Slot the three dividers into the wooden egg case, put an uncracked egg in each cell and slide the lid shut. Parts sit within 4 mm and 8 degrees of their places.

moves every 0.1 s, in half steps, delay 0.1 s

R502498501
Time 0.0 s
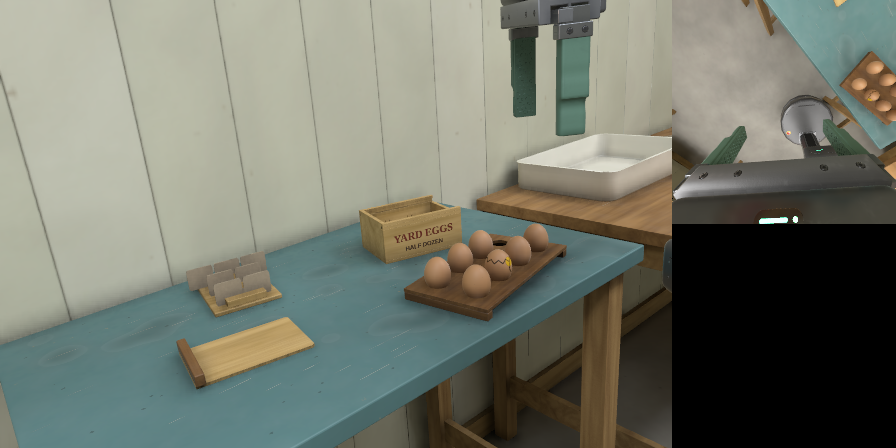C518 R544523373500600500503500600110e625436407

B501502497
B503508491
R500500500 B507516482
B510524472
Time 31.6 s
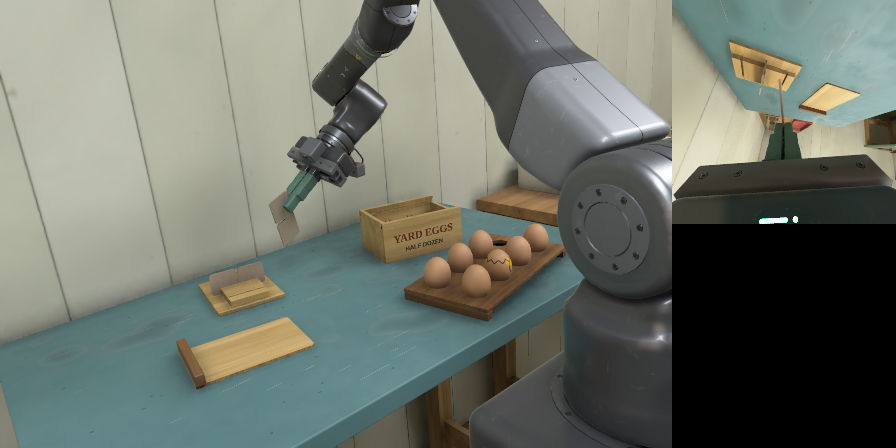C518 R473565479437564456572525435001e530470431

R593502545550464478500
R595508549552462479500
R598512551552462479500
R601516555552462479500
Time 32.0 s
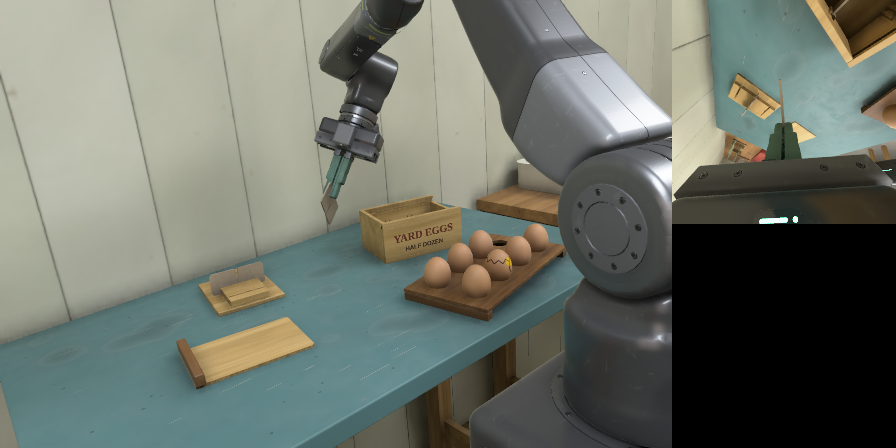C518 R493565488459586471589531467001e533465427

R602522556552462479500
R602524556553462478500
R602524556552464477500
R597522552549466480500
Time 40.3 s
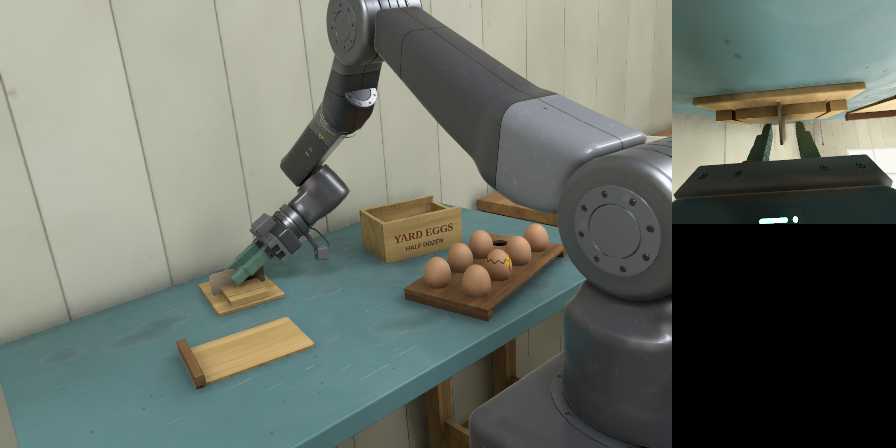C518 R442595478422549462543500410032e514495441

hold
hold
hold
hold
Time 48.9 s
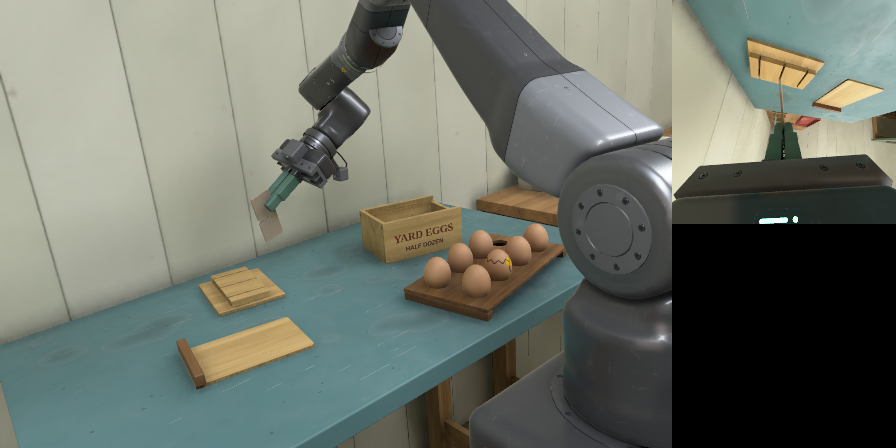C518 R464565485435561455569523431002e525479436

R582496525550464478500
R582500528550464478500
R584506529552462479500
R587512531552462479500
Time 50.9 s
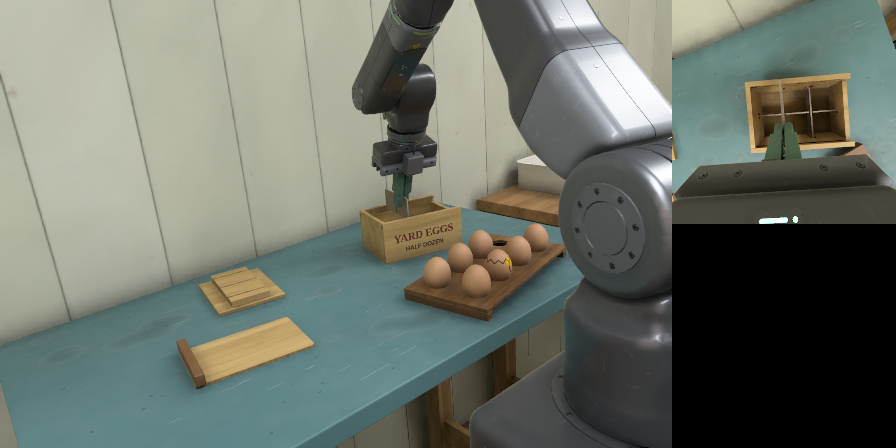C518 R524579508489595529594500534002e538459422

R499546497
R499538497
R499534497
R499534497
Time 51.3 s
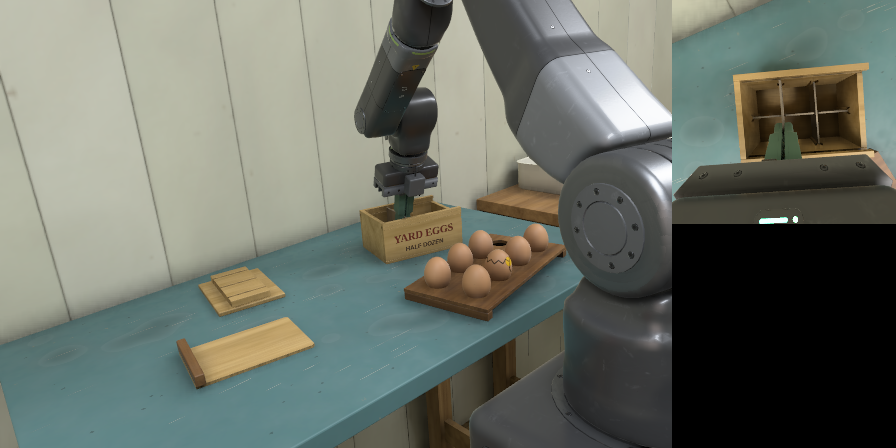C518 R523589508489595529594500533002e536464427

R501532498
R501526498500502500516
R502514497
hold
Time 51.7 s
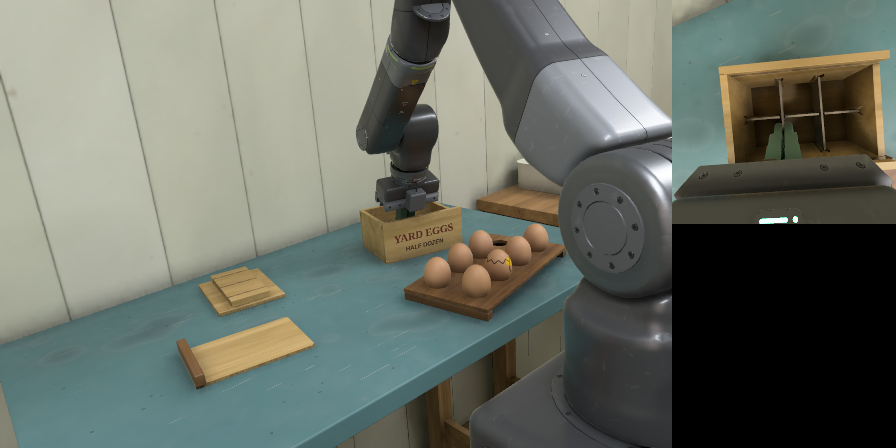C518 R524595508490595529595500533002e534468431

R499498497
hold
hold
hold
hold
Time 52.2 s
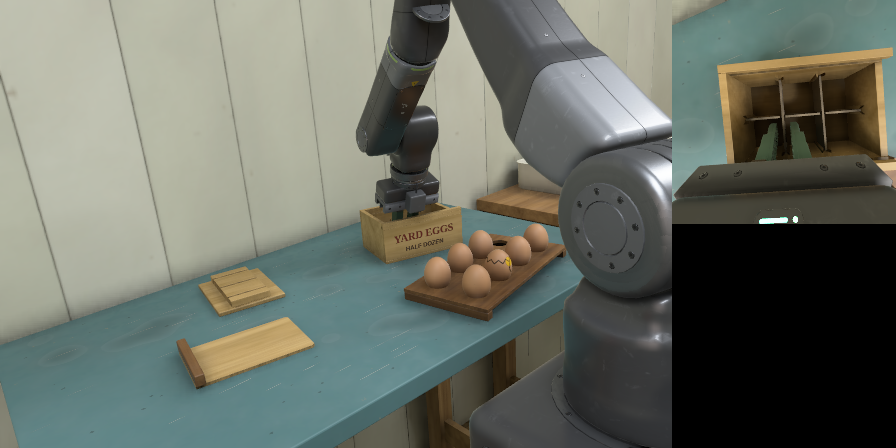C518 R523595508490595529595500533018e534468431

hold
hold
R501496498
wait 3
R499480497
R499460497
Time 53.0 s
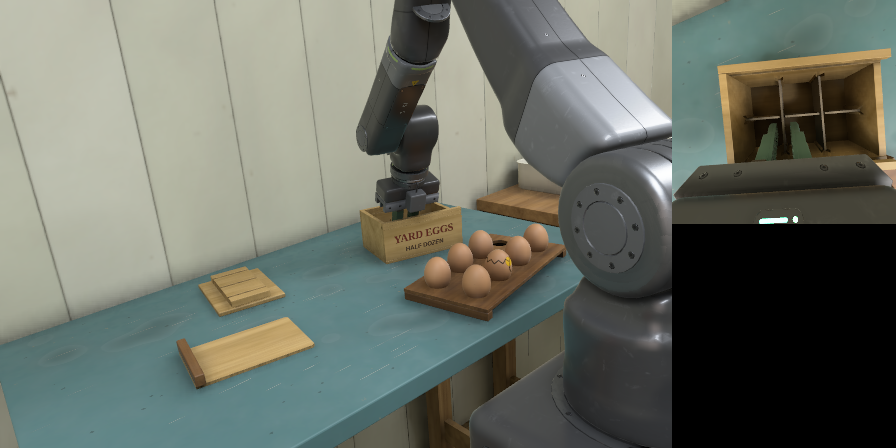C518 R524595508490595529595500533018e534468431

R499432497
R503416495498502499500
R521424483490512501500
R540448469483526501530
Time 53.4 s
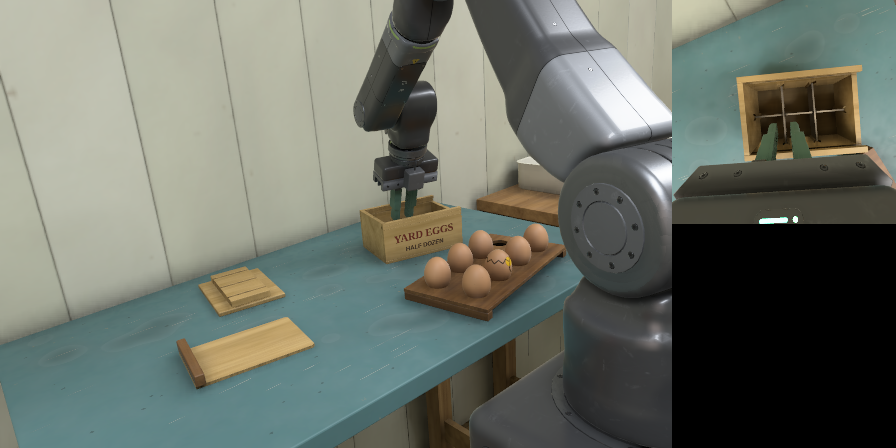C518 R524582507490595529595500532018e537461425

R560478456473538501500
R570496445467548502500
R578506441465552503500
R579508439464552500500
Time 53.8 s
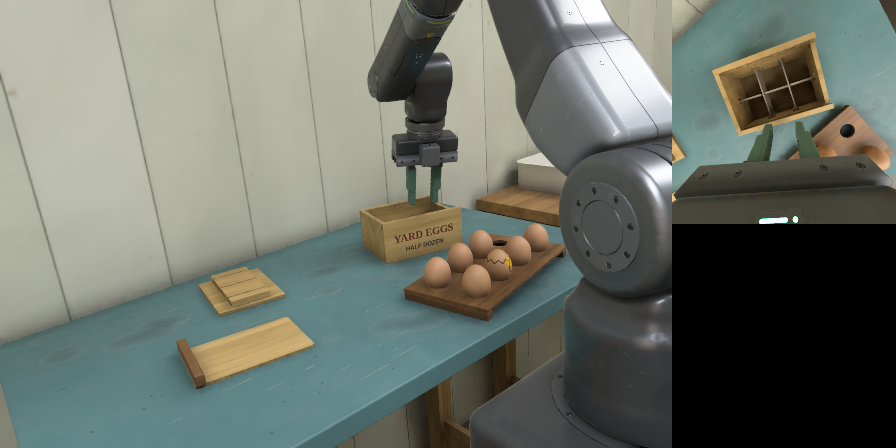C518 R535576499494599513600505506042e543457421

R578508441464550500500
R571506444466548501500
R556504455473536501500
R537504469483524501500
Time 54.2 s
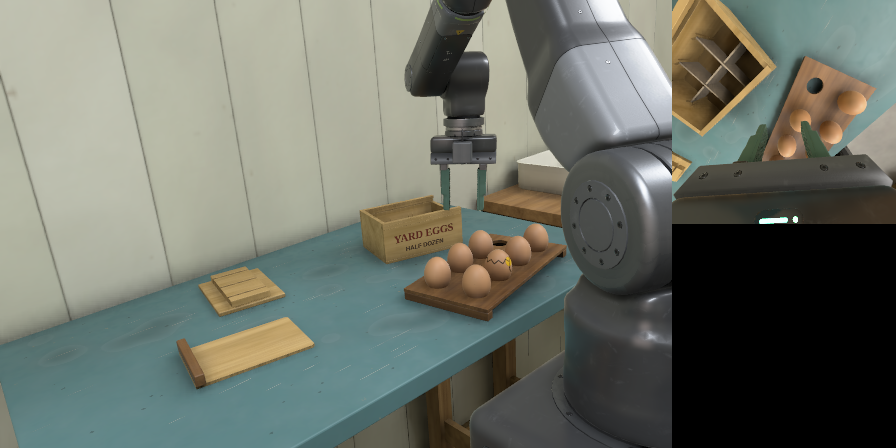C518 R551578486493599490595503468048e551457424

R518502483491512499500
hold
hold
R497512498
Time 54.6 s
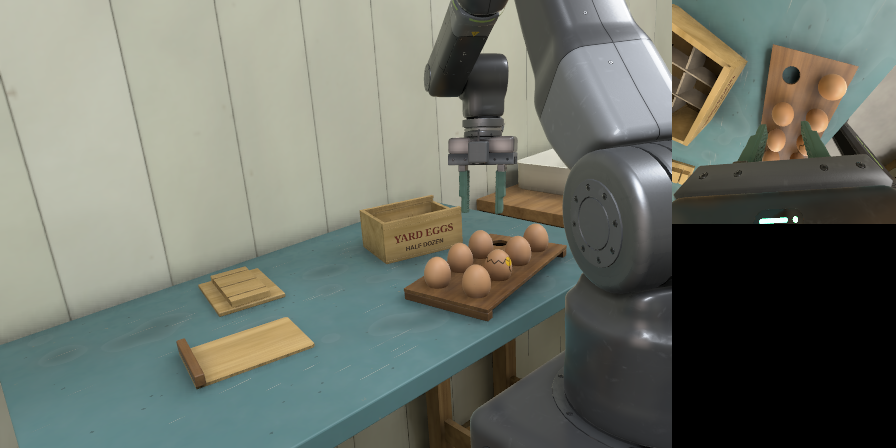C518 R557579483491598482590500457048e554458425

R497526498
R497542498
R498548496
R499542497
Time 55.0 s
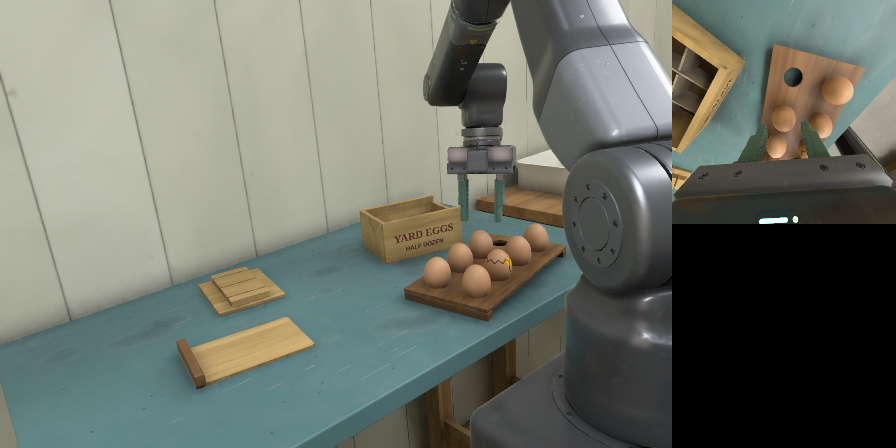C518 R556584483492598482590500457048e553461428

R499530497
R499514497
hold
hold
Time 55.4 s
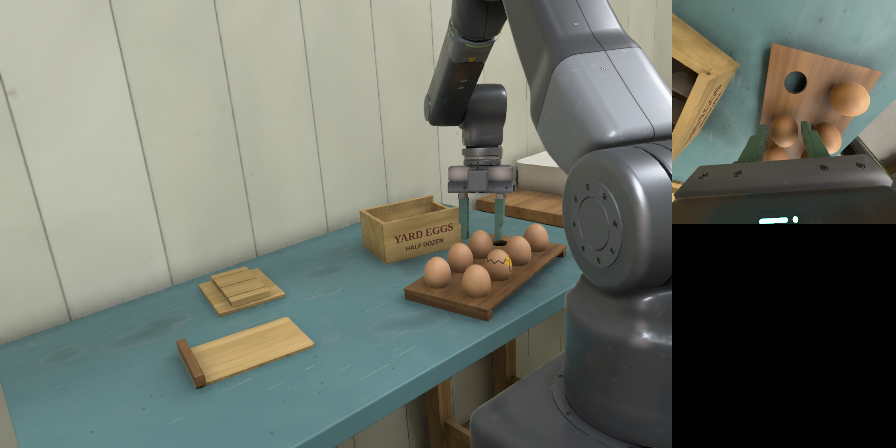C518 R556591483492598482590500457048e552464432

R499498497500500500490
hold
hold
hold
hold
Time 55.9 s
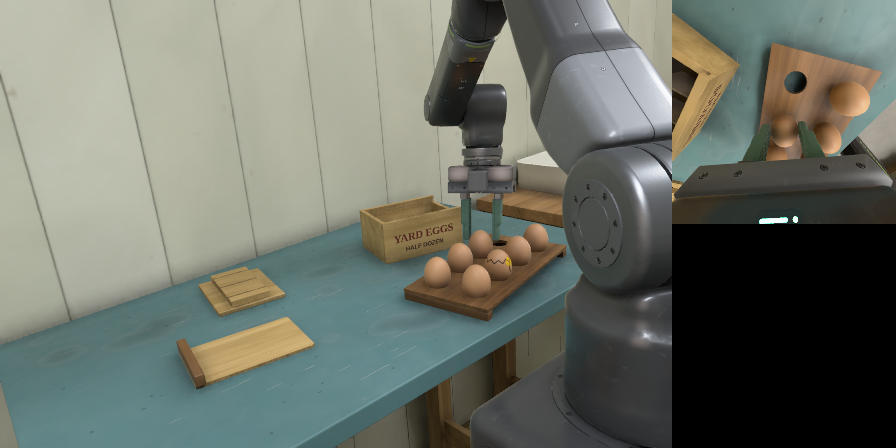C518 R556591483492598482590500457039e552464432

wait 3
R499482497
R499464497
R498436499
R494416501
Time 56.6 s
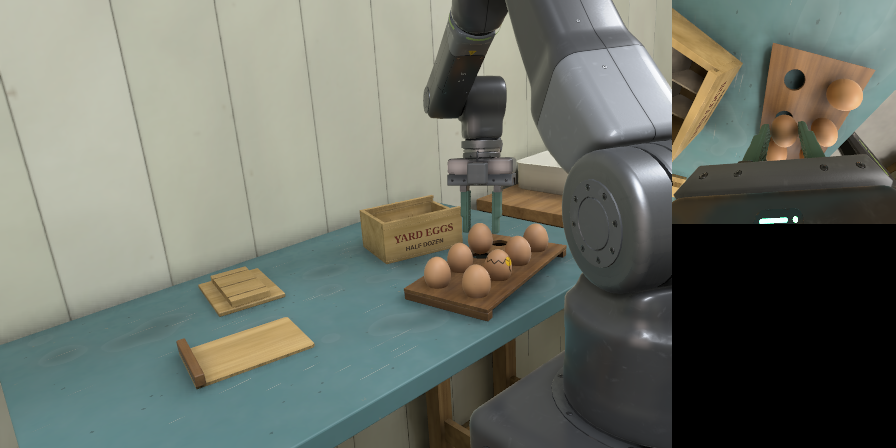C518 R556586482492598482590500457039e553462430

R479418510
R460436521
R436464539
R415486552
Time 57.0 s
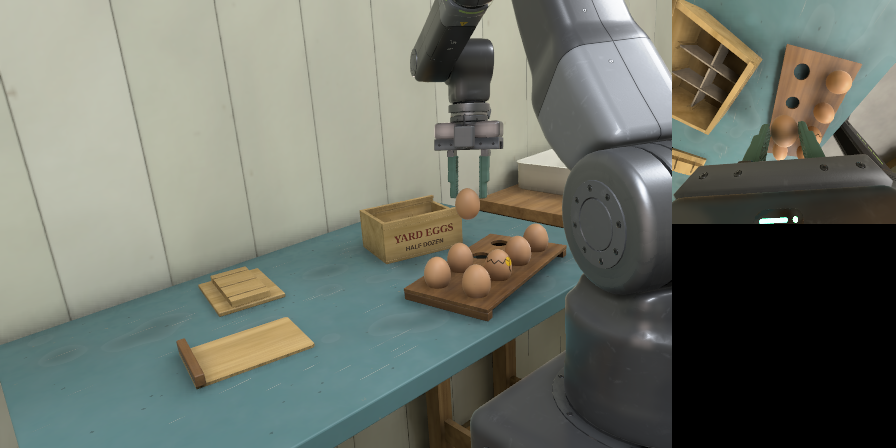C518 R550571487492598482590500457039e552457423

R406500555
R406502555
R411500551
R421500546
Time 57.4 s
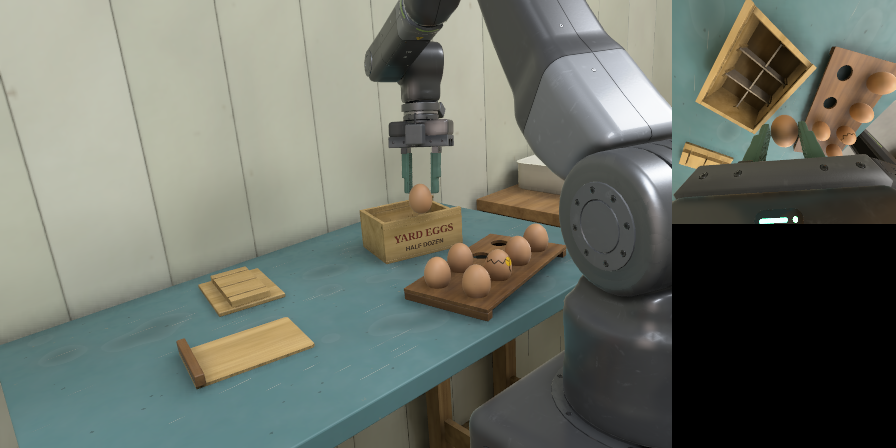C518 R530571499492598482590499457039e542464429

R442500533
R463500519
R483498508
hold
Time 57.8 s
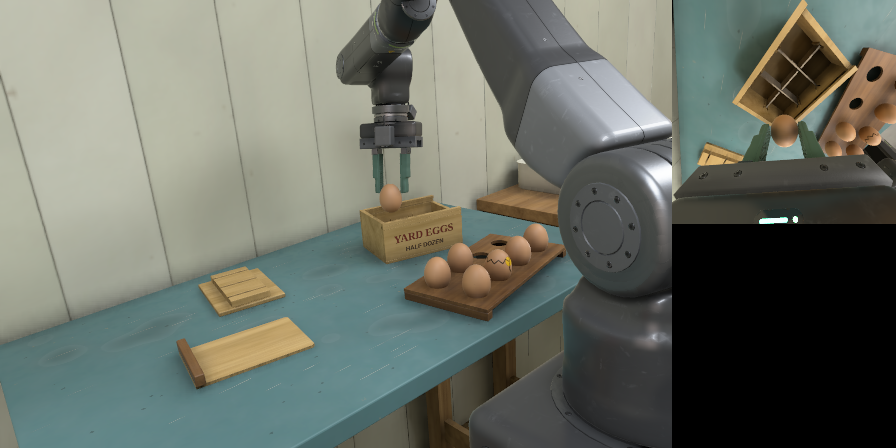C518 R519571506492598482590500457039e536471434

hold
hold
R501514498502500501500
R502534497
R502550497
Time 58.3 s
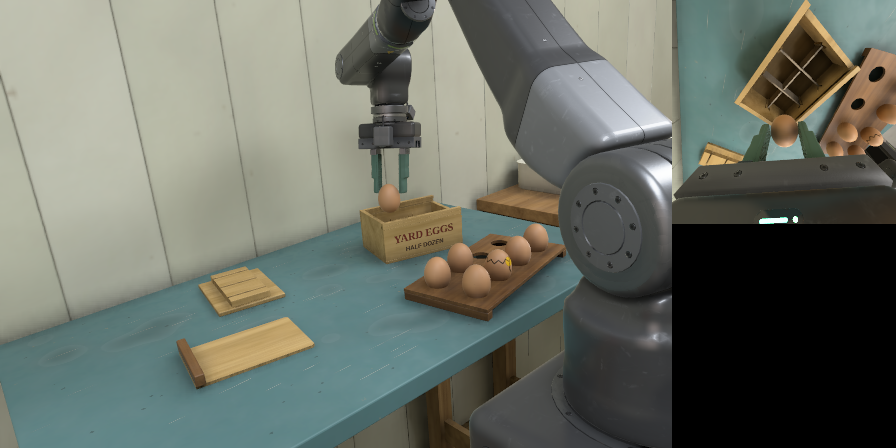C518 R519572506491598482590500457039e535472434

R501556498
R501554498
R499546497
R499536497
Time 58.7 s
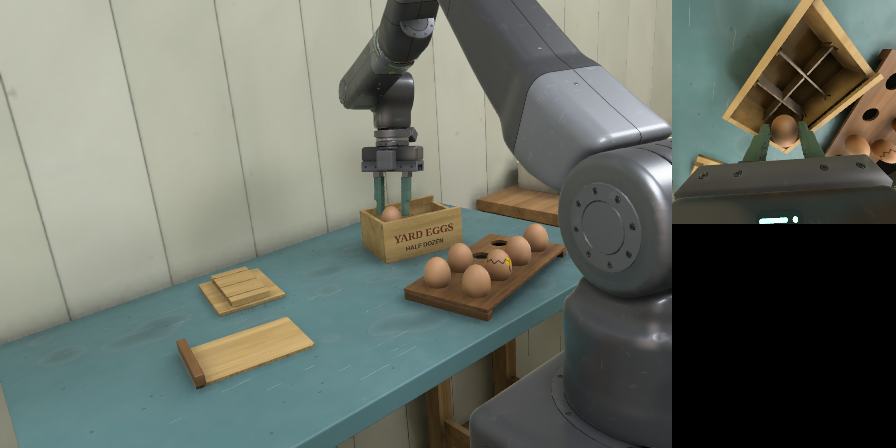C518 R519584506491598482590500457039e534477438

R499528497500500500503
R499516497
hold
hold
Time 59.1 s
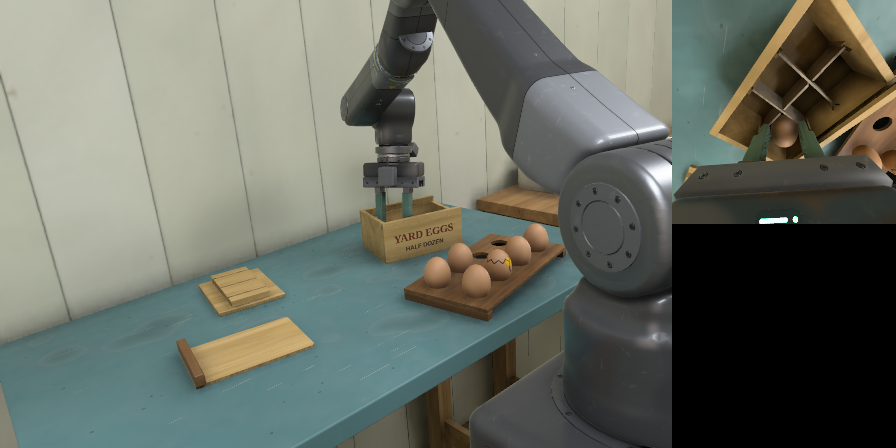C518 R519590506491598482590500457043e533480440

hold
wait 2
R501480498
R501460498
R501436496
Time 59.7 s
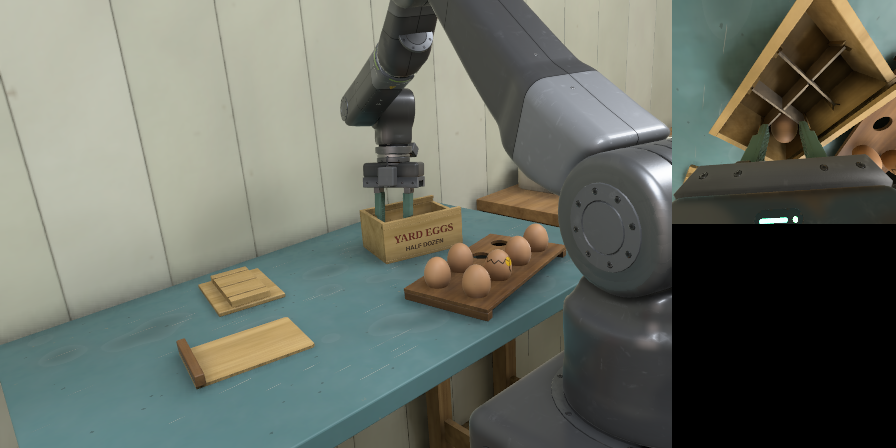C518 R519589506491598482590500457042e533479440

R505422489503500499500
R514434471508500496500
R527460448512500493505
R539488423518500491500
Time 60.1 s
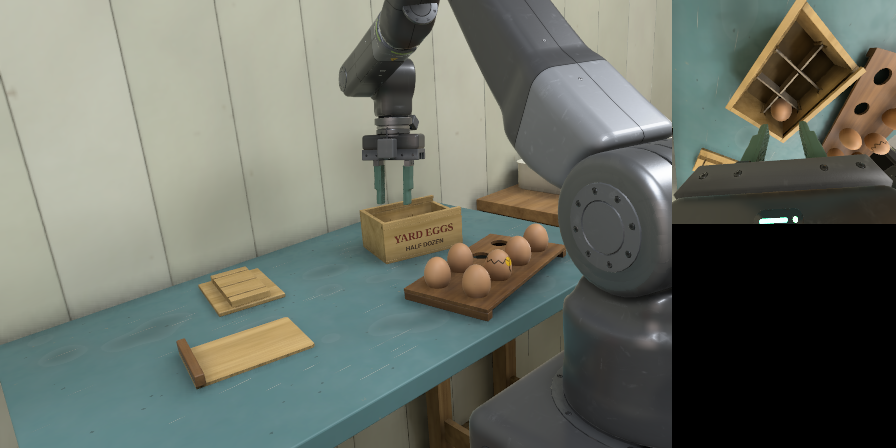C518 R521575504492599485590500457042e536470433

R552504407524500489500
R556512398525500488500
R557514399525500488500
R552514403524500489500
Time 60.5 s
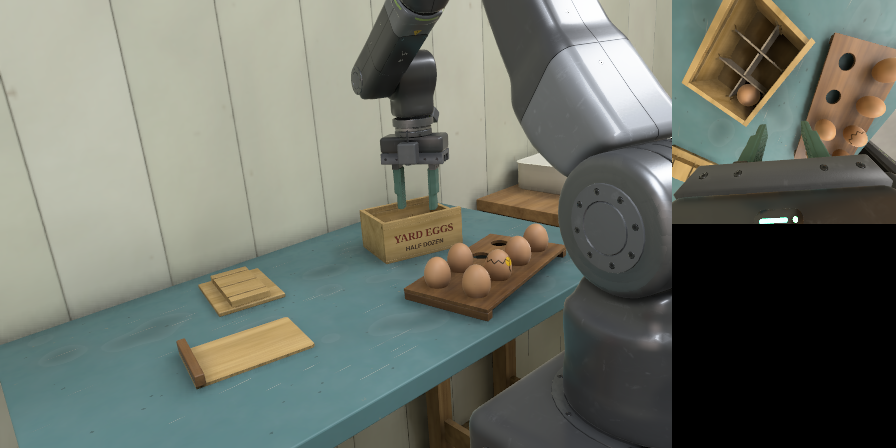C518 R531575485500600501590500457047e539455417

R547512411521500490500
R537510433516500491500
R523506458509500494500
R512502479504500498500
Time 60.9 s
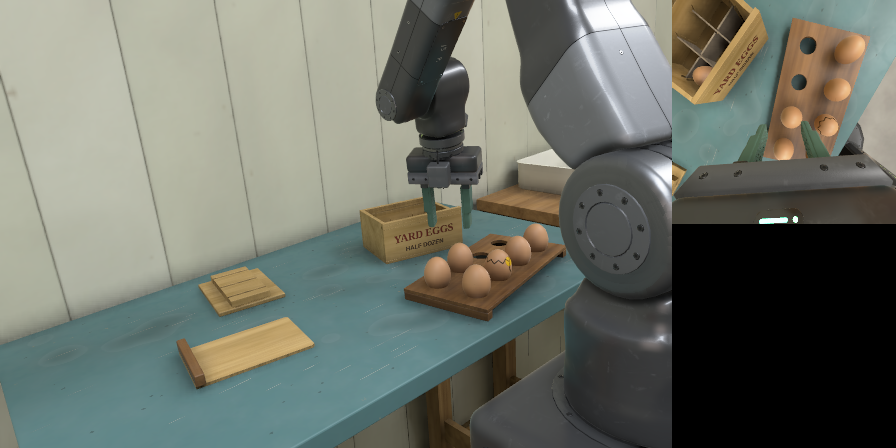C518 R540578467507598516590500457047e542446404

R503500492
hold
hold
R501512498
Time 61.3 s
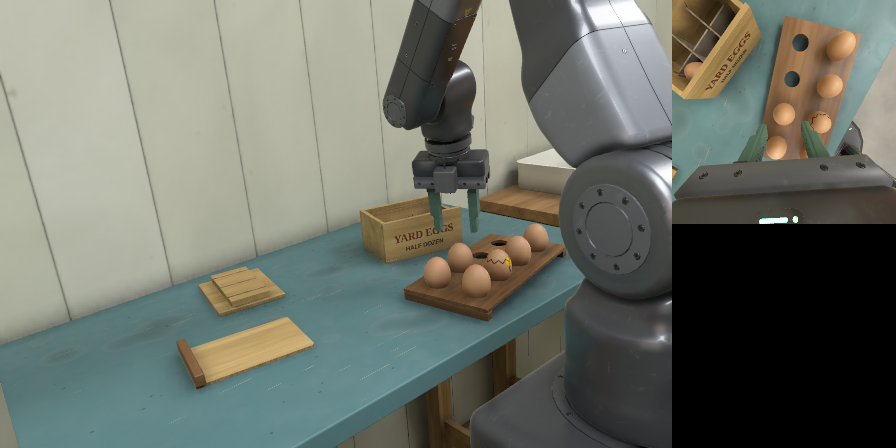C518 R542578465508598518590500457047e542445402

R502528501501500498500
R502544501
R500550500
R499544497
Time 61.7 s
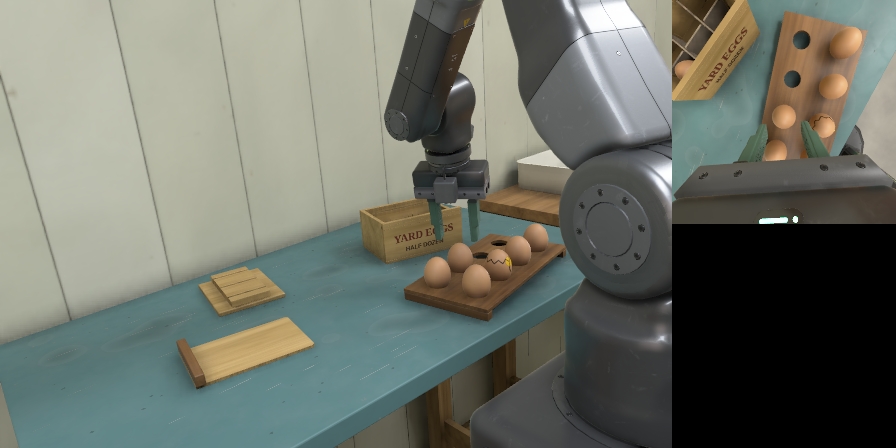C518 R542584465509598518590500457047e540448407

R499530497
R499514497
hold
hold
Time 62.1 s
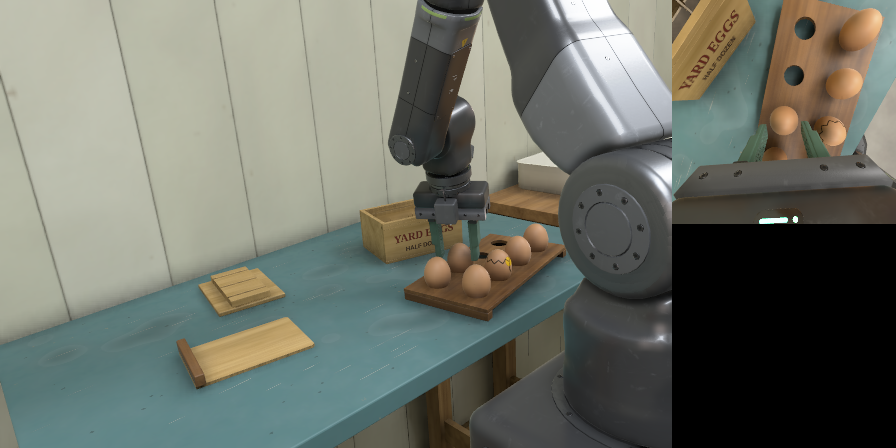C518 R542591465509598518590500457047e538452413

R501498498500500500490
hold
hold
hold
hold
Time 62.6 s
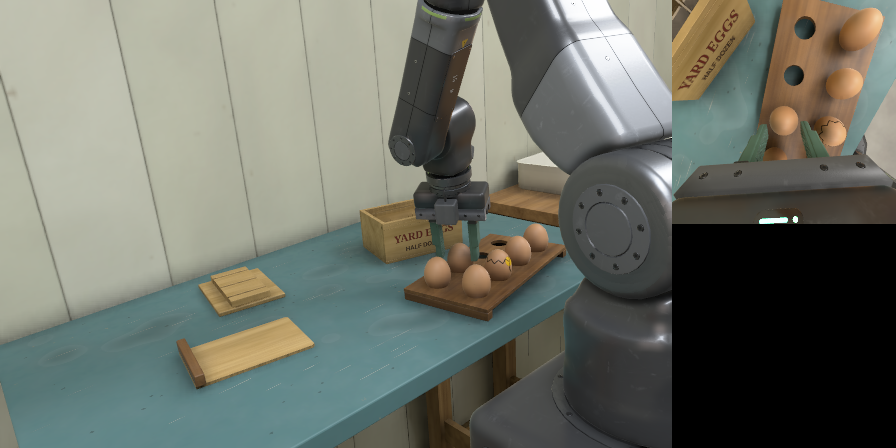C518 R542591465509598518590500457040e538452413

hold
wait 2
R501482498
R501462498
R501434498
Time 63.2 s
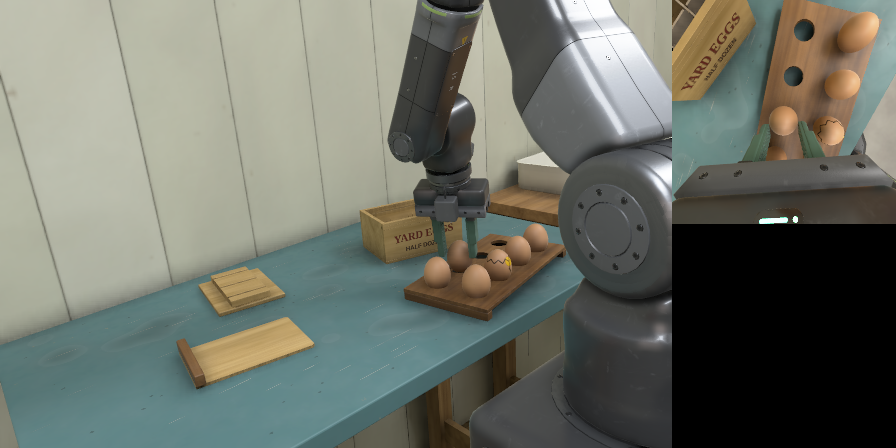C518 R542589465509598518590500457040e538451412

R499416504
R497420522
R495436547
R493464579
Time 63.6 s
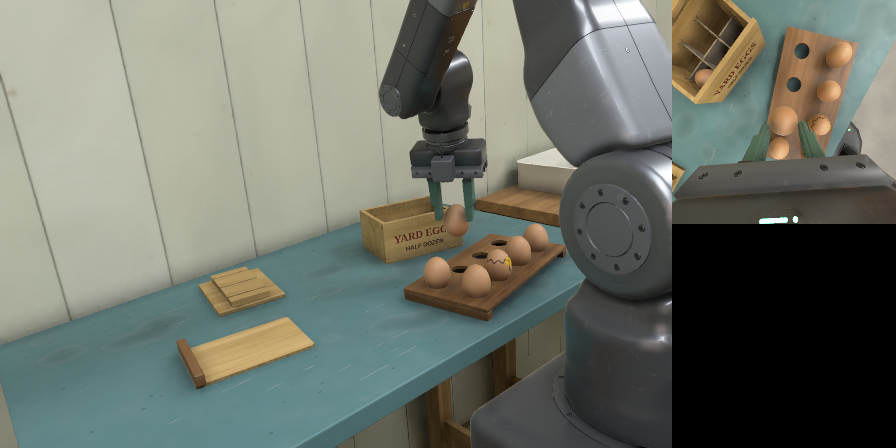C518 R541573469509598518590500457040e543445401

R490488602
R491502612
R488502612
R489500610
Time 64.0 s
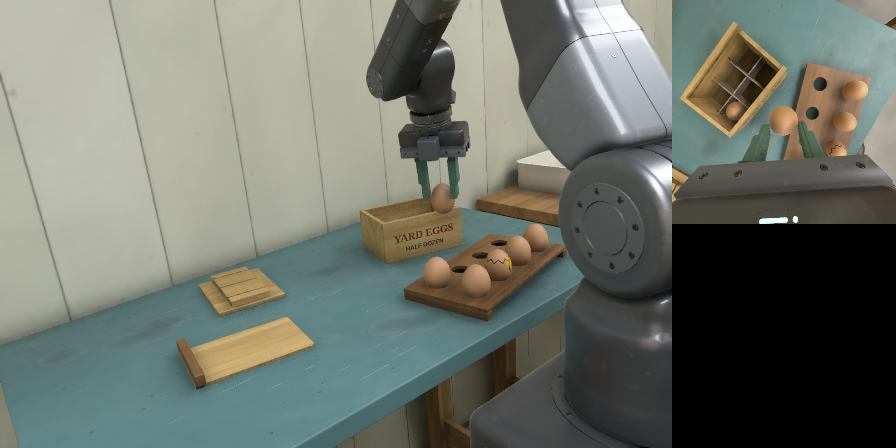C518 R540570491509598518590500457040e542450410

R490500609
R492500603
R491500593
R494498568502500501500
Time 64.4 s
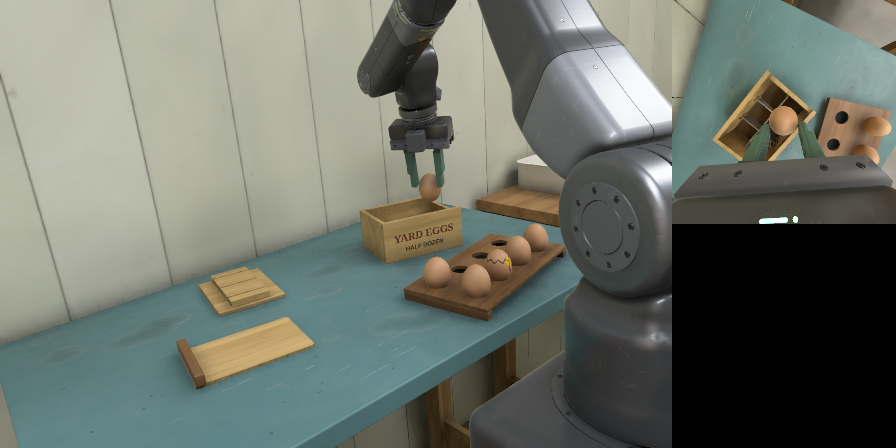C518 R538571514509598517590499457040e540461425

R495498540
R498496518
hold
hold
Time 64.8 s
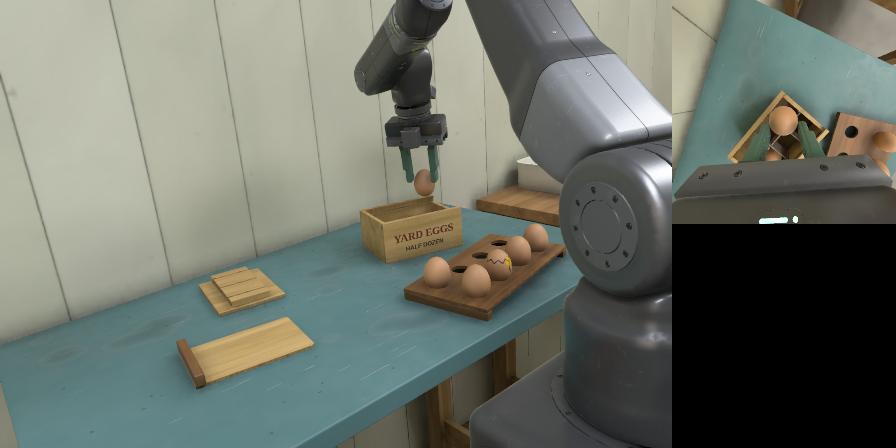C518 R537571522508598518590500457040e539467432

hold
R499516497
R499534497
R499550497
R499556497
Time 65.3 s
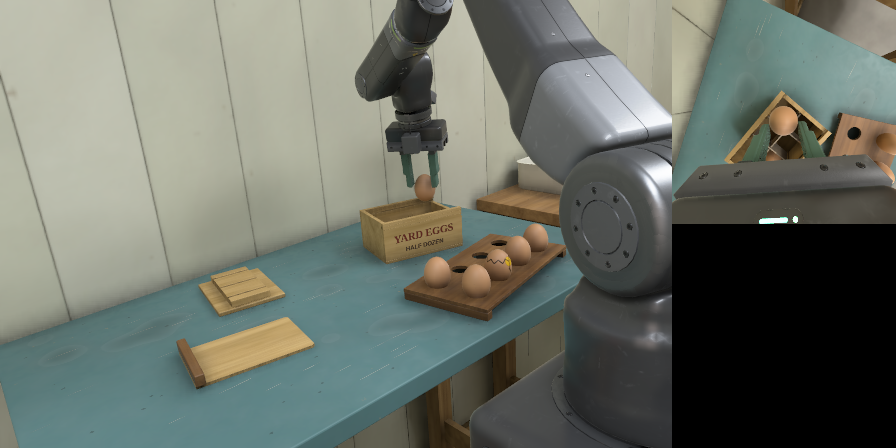C518 R537575522508598518590500457040e539469433

R499554497
R499544497
R499536497
R499528497503500499503
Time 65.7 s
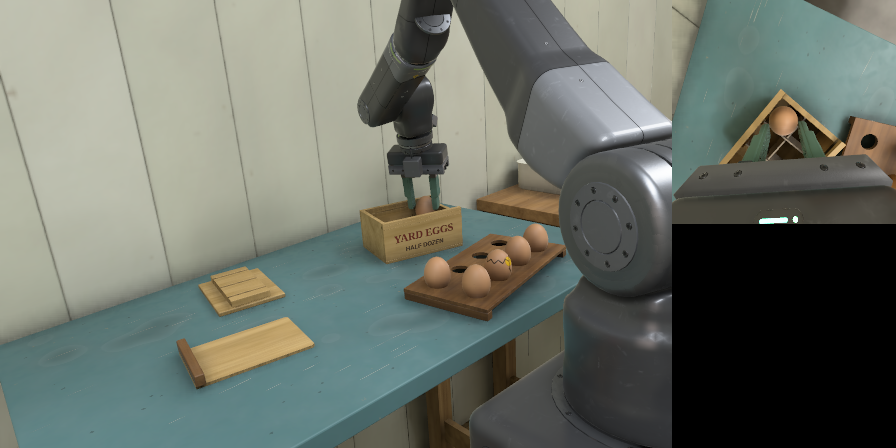C518 R537586522508598518590500457040e538474437

R499516497
R499502497500500500500
hold
hold
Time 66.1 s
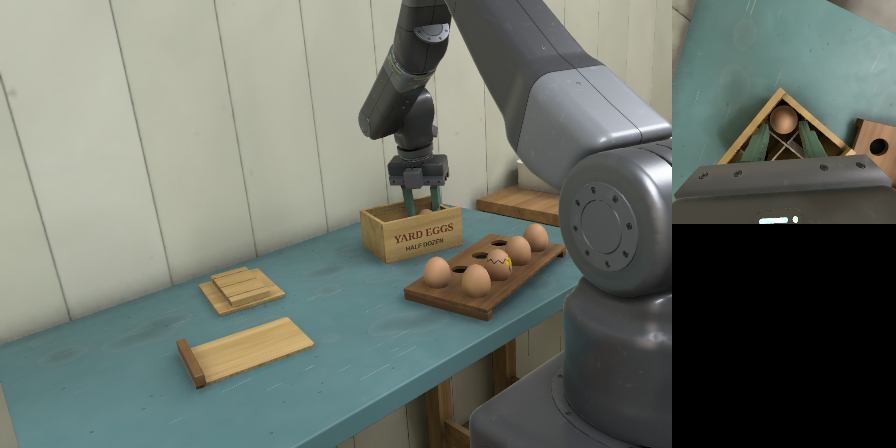C518 R537590522509598518590500457043e537476439

hold
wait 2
R501480498
R501460496
R499438487500494500500
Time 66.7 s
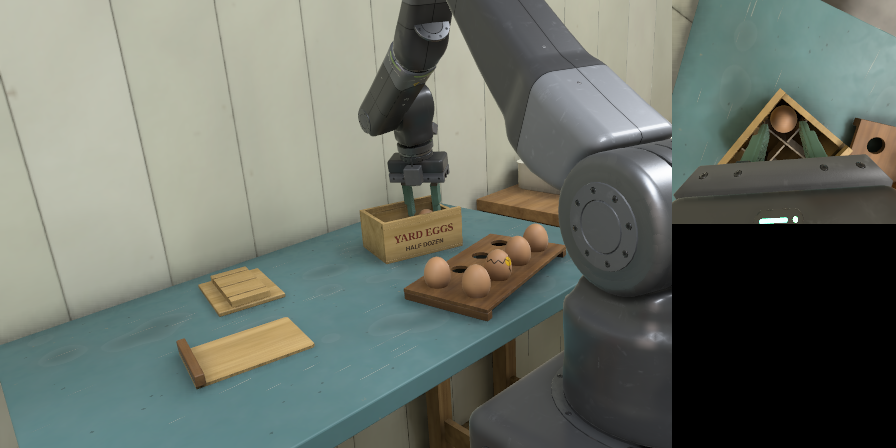C518 R537588522509598518590500457043e537475438

R497430476498486499505
R494446451495468497500
R490474424492450497500
R489492409491442496500
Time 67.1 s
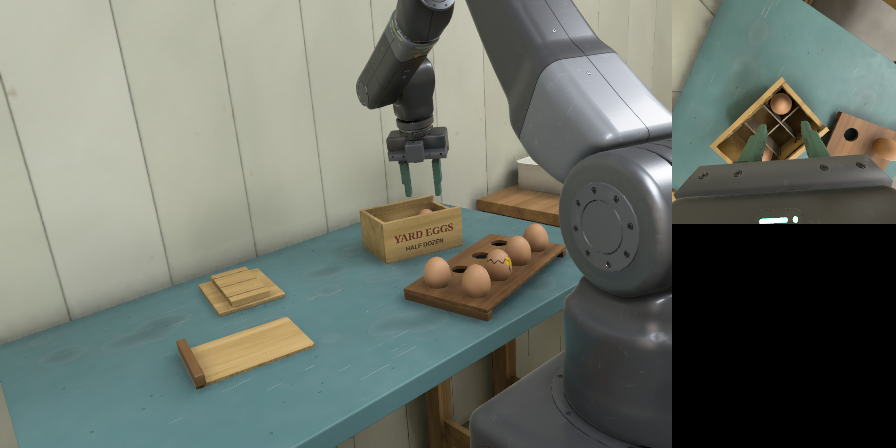C518 R536576515507598517596498473048e539467431

R489500404491438496500
R489504404489436498500
R489504404489436498500
R488502403491436496500
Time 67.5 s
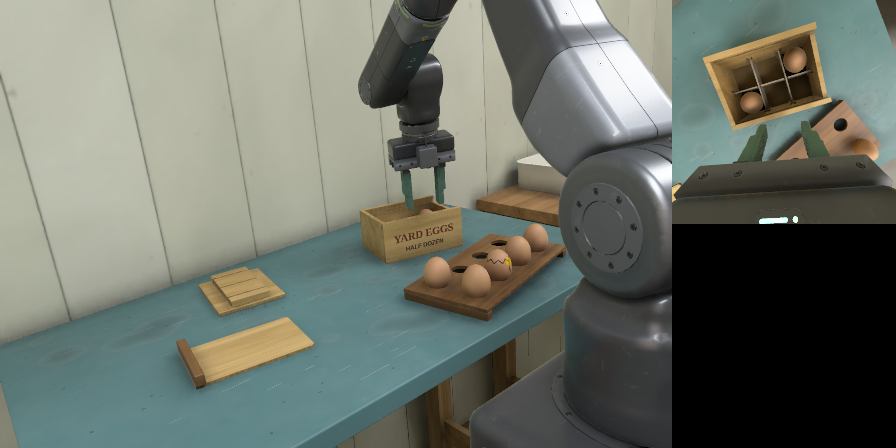C518 R534577495502599512598496519048e540457421

R488502403491436496500
R490502402489436495500
R489504404489436495500
R489504404491438496500
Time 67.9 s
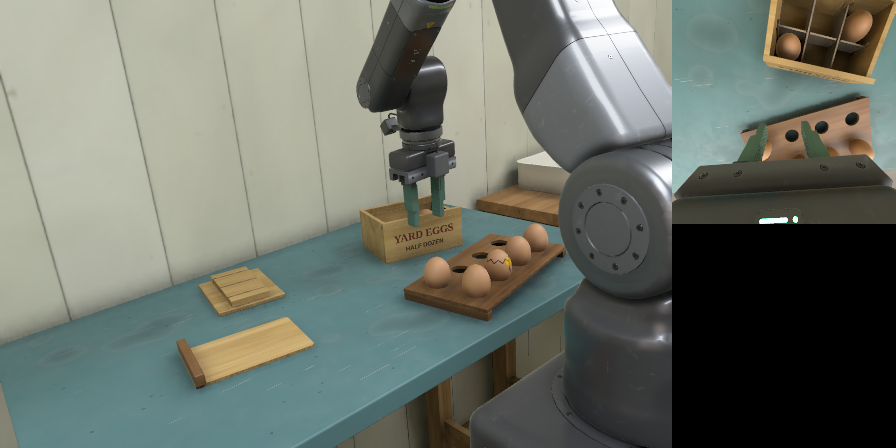C518 R531578474501600506578496563048e539451411

R490502410491442496500
R494500429492454497500
R496502452494468498500
R498500474497484501500
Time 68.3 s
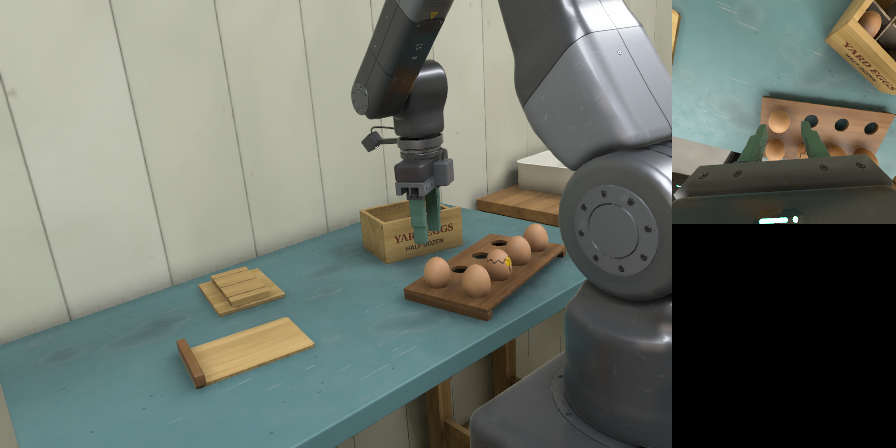C518 R529578458502600500548499588048e538447403

hold
hold
hold
hold
R500512500
